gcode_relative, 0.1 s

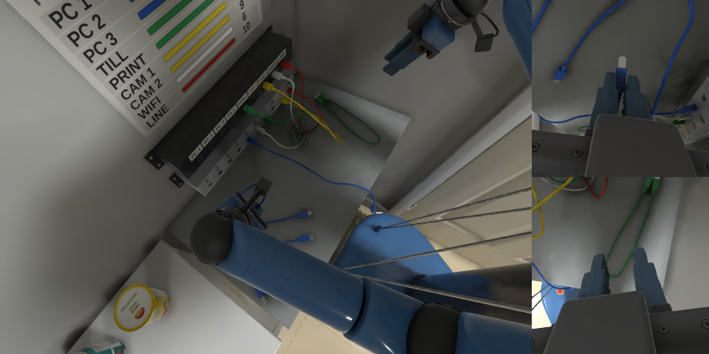R 384 -257 1041, 46 15 -87, 31 -95 0, 28. L 490 181 915, 18 -43 -88, 92 -24 31, 11. Base. Camera 308 269 1464, 34 -29 -90, -81 -57 -13

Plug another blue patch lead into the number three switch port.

T2 G91 G1 X1.3 Y-10.2 Z5.2 A-2.8 B-5.4 C-4.0 S0.0
